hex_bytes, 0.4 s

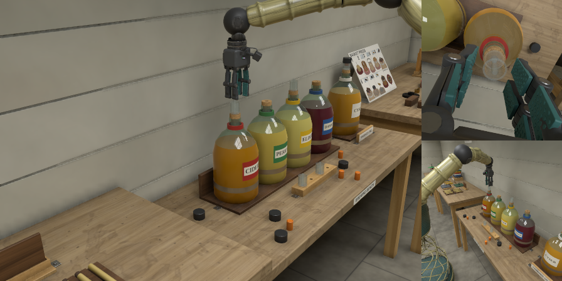R 77 367 1397, -1 100 0, -67 0 -75, 44. Base. Camera 770, -1 36 93, 100 3 0

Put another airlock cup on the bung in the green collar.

AB3510838800800800937800800800
